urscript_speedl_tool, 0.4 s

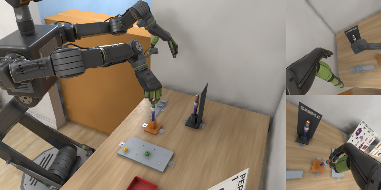R 37 577 824, 1 100 -1, 63 -1 -77, 5, tips 15 35 124, 25 56 126, 6 54 125, -10 42 60, -22 41 54. L 84 469 1042, 0 100 0, -99 0 14, 96, tips 15 12 123, 21 -106 124, 4 -106 125, -13 -107 122, -28 -104 102. Base. Camera 1515, -1 56 83, 100 1 0

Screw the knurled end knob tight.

speedl(in_tool([0.000, 0.000, 0.000, 0.00, 0.00, 0.00]), a=5) # right
rq_move(215) # right
set_thumb([-0.006, -0.028, 0.003]) # right
set_index([0.004, 0.039, 0.006]) # right
set_middle([-0.001, 0.019, 0.001]) # right
set_ring([0.000, 0.000, 0.000]) # right
set_little([-0.001, 0.000, -0.003]) # right
speedl(in_tool([0.000, 0.000, 0.000, 0.00, 0.00, 0.00]), a=5) # left
rq_move(0) # left
set_thumb([0.000, 0.000, 0.000]) # left
set_index([0.000, 0.000, 0.000]) # left
set_middle([0.000, 0.000, 0.000]) # left
set_ring([0.000, 0.000, 0.000]) # left
set_little([0.000, 0.000, 0.000]) # left
set_base([0.000, 0.000, 0.000])
